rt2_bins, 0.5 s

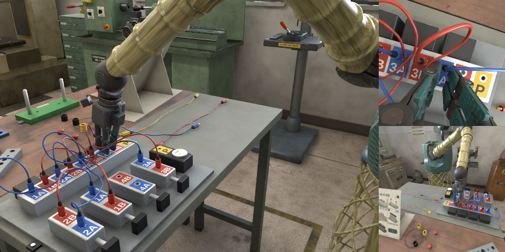R 686 -662 89, 8 -25 -97, -95 -31 1, 16. Camera 1036 171 548, -57 -71 -42, -77 63 -1

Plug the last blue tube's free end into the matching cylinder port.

0 127 132 142 128 128 128 206
